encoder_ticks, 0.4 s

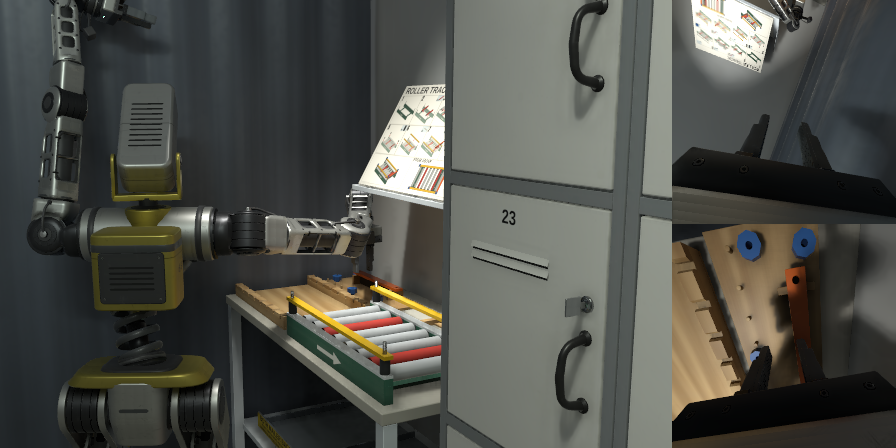R joints 72 56 -51 58 -113 105 -34, 505 -503 75, 0 -2 -100, 49 -87 2, 36. L joints 168 -7 129 18 111 102 163, 312 43 757, 40 -87 -28, 88 45 -13, 41. Torso joints 356. Camera -1613 -412 551, 99 -1 -16, -1 -100 -1
2869,2682,1473,2707,757,3238,1663,36,3958,1972,3515,2253,3315,3210,3901,41,356

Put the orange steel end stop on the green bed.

2908,2648,1462,2566,733,3215,1614,36,3958,1972,3515,2252,3315,3210,3901,41,356
